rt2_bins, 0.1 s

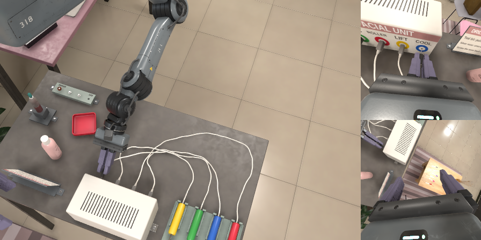R 344 -396 1025, 47 14 -87, 78 -53 34, 94. L 349 -156 766, 28 -75 -60, -94 -35 0, 11. Base. Camera 772 -318 1833, -29 37 -88, 77 64 2

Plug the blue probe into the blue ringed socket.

0 128 128 128 128 128 128 0 128 126 128 128 128 128 255 128 128 128
